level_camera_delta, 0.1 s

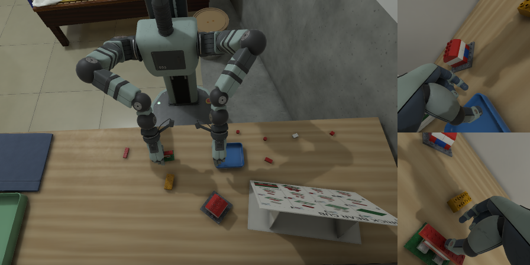R -193 979 342, 6 100 6, 11 5 -99, 21, tips 12 16 105, 13 63 106, 5 37 62, -9 34 55. L 30 974 333, 0 100 -6, -3 6 100, 21, tips 12 -16 104, 13 -63 105, 6 -36 62, -8 -34 55. Base. Camera 1037, -4 91 42, 100 4 0

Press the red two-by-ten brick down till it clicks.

R500508500500500500501t500500500i500501500m500500500r500500500 L500500500500500500501i500499500m500500500r500500500 B500500500
